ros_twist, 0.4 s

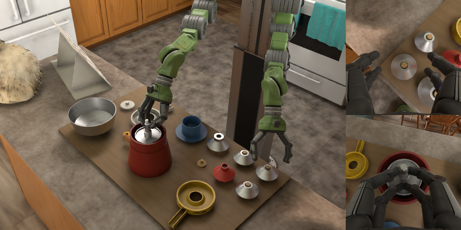R 755 123 186, 62 18 -76, 27 -96 0, 10, tips 19 -12 144, 18 14 145, -18 4 145, -18 -4 145. L 517 486 106, 50 41 -76, 63 -77 0, 93, tips 18 54 147, 18 -54 147, -18 -54 147, -18 54 147. Base. Camera 1410 928 1057, -54 -56 -63, -72 70 -1

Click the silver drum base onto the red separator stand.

right_twist: {linear: {x: 0.006, y: 0.002, z: 0.061}, angular: {x: 0.00, y: 0.00, z: 0.00}}
right_gripper: {position: 0.000}
right_thumb: {thumb_x: 0.000, thumb_y: 0.000, thumb_z: 0.000}
right_index: {index_x: 0.000, index_y: 0.000, index_z: 0.000}
right_middle: {middle_x: 0.000, middle_y: 0.000, middle_z: 0.000}
right_ring: {ring_x: 0.000, ring_y: 0.000, ring_z: 0.000}
left_twist: {linear: {x: 0.004, y: 0.001, z: -0.003}, angular: {x: 0.00, y: 0.00, z: 0.00}}
left_gripper: {position: 0.093}
left_thumb: {thumb_x: 0.000, thumb_y: 0.000, thumb_z: 0.000}
left_index: {index_x: 0.000, index_y: 0.000, index_z: 0.000}
left_middle: {middle_x: 0.000, middle_y: 0.000, middle_z: 0.000}
left_ring: {ring_x: 0.000, ring_y: 0.000, ring_z: 0.000}
cmd_vel: {linear: {x: 0.000, y: 0.000}, angular: {z: 0.000}}
